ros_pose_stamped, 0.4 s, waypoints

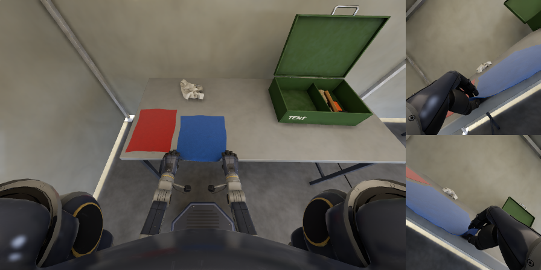R 408 -117 23, 68 2 -73, 73 2 68, 7, tips 15 36 124, 21 58 125, 4 57 126, -13 57 122, -28 59 109. L 409 140 22, 67 -5 -74, -74 5 -68, 7, tips 15 -36 124, 21 -57 125, 4 -58 125, -13 -57 122, -28 -59 109. Base. Head 0 57. Camera 101 0 723, 54 0 -84, 0 -100 0
right_pose: {position: {x: 0.4079, y: -0.1170, z: 0.0231}, orientation: {x: 0.647, y: 0.669, z: 0.262, w: 0.255}}
right_gripper: {position: 0.0067}
right_thumb: {thumb_x: 0.0154, thumb_y: 0.0356, thumb_z: 0.1242}
right_index: {index_x: 0.0210, index_y: 0.0579, index_z: 0.1253}
right_middle: {middle_x: 0.0041, middle_y: 0.0567, middle_z: 0.1256}
right_ring: {ring_x: -0.0125, ring_y: 0.0568, ring_z: 0.1220}
right_little: {little_x: -0.0279, little_y: 0.0591, little_z: 0.1091}
left_pose: {position: {x: 0.4092, y: 0.1404, z: 0.0216}, orientation: {x: -0.636, y: 0.681, z: -0.267, w: 0.245}}
left_gripper: {position: 0.0069}
left_thumb: {thumb_x: 0.0148, thumb_y: -0.0356, thumb_z: 0.1242}
left_index: {index_x: 0.0211, index_y: -0.0571, index_z: 0.1253}
left_middle: {middle_x: 0.0041, middle_y: -0.0580, middle_z: 0.1252}
left_ring: {ring_x: -0.0127, ring_y: -0.0574, ring_z: 0.1216}
left_little: {little_x: -0.0279, little_y: -0.0589, little_z: 0.1093}
base: {forward: 0.0000, left: 0.0000, turn_left: 0.000}
head: {pan: 0.000, tilt: 0.996}

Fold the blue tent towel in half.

right_pose: {position: {x: 0.4059, y: -0.1165, z: 0.0218}, orientation: {x: 0.648, y: 0.670, z: 0.260, w: 0.252}}
right_gripper: {position: 0.0000}
right_thumb: {thumb_x: 0.0154, thumb_y: 0.0420, thumb_z: 0.1243}
right_index: {index_x: 0.0211, index_y: 0.0501, index_z: 0.1254}
right_middle: {middle_x: 0.0041, middle_y: 0.0478, middle_z: 0.1258}
right_ring: {ring_x: -0.0126, ring_y: 0.0479, ring_z: 0.1216}
right_little: {little_x: -0.0275, little_y: 0.0516, little_z: 0.1091}
left_pose: {position: {x: 0.4073, y: 0.1404, z: 0.0200}, orientation: {x: -0.637, y: 0.683, z: -0.264, w: 0.242}}
left_gripper: {position: 0.0000}
left_thumb: {thumb_x: 0.0148, thumb_y: -0.0418, thumb_z: 0.1242}
left_index: {index_x: 0.0211, index_y: -0.0496, index_z: 0.1254}
left_middle: {middle_x: 0.0041, middle_y: -0.0503, middle_z: 0.1252}
left_ring: {ring_x: -0.0127, ring_y: -0.0499, ring_z: 0.1216}
left_little: {little_x: -0.0275, little_y: -0.0504, little_z: 0.1093}
base: {forward: 0.0000, left: 0.0001, turn_left: 0.000}
head: {pan: 0.003, tilt: 0.994}
